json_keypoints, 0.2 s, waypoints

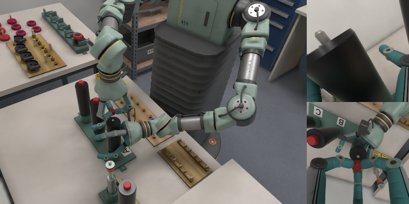R 628 21 252, -1 0 -100, 41 91 0, 15, tips 0 -17 132, 12 7 132, -13 8 132. L 678 -3 144, 83 -55 2, -55 -83 0, 99, tips 0 58 147, 49 -28 147, -50 -29 147. Base. Camera 1047 434 871, -61 -39 -69, -59 81 7
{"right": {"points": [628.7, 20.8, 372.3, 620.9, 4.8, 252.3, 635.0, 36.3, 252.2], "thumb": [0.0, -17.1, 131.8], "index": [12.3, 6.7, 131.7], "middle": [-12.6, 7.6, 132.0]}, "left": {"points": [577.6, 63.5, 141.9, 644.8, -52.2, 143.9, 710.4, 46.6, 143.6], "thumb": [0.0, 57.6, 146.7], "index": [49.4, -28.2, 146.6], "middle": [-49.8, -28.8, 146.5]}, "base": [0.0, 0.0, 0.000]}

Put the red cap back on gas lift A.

{"right": {"points": [629.9, 23.0, 371.6, 625.6, 13.4, 251.6, 633.8, 32.2, 251.5], "thumb": [0.0, -4.6, 123.3], "index": [-3.2, -2.3, 119.1], "middle": [2.9, -5.4, 118.6]}, "left": {"points": [577.3, 61.6, 143.3, 645.1, -53.9, 143.9, 710.3, 45.9, 143.5], "thumb": [0.0, 56.8, 146.0], "index": [49.9, -28.6, 147.2], "middle": [-49.4, -28.7, 146.5]}, "base": [0.2, 0.0, 0.000]}
